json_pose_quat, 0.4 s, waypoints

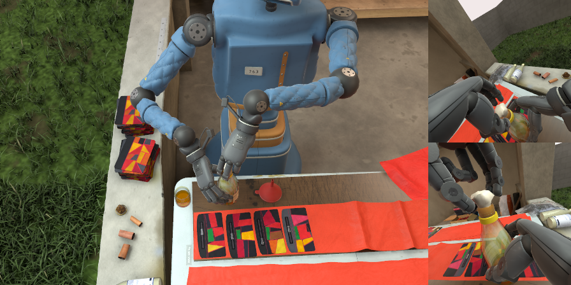R 591 -166 155, 13 75 -65, 98 -17 0, 60, tips 17 7 124, 27 83 125, 6 86 124, -16 82 121. L 591 -169 284, -1 -11 -99, -90 42 -4, 37, tips 17 -21 123, 26 -74 124, 6 -75 124, -13 -40 66. Camera 1230 -204 1283, -59 0 -81, 2 100 -2
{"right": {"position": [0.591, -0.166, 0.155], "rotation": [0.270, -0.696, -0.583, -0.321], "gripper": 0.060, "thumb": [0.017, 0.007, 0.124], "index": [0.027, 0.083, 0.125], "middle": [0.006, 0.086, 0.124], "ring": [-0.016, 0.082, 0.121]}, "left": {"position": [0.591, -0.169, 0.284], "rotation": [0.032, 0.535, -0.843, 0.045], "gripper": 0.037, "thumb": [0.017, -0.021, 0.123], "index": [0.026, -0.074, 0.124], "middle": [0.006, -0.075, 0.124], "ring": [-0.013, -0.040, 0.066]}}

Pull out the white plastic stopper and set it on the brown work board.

{"right": {"position": [0.591, -0.166, 0.156], "gripper": 0.046, "thumb": [0.020, 0.036, 0.121], "index": [0.026, 0.067, 0.123], "middle": [0.006, 0.076, 0.123], "ring": [-0.016, 0.080, 0.121]}, "left": {"position": [0.591, -0.169, 0.283], "rotation": [0.025, 0.535, -0.843, 0.046], "gripper": 0.038, "index": [0.026, -0.073, 0.125], "middle": [0.006, -0.072, 0.125], "ring": [-0.013, -0.040, 0.067]}}
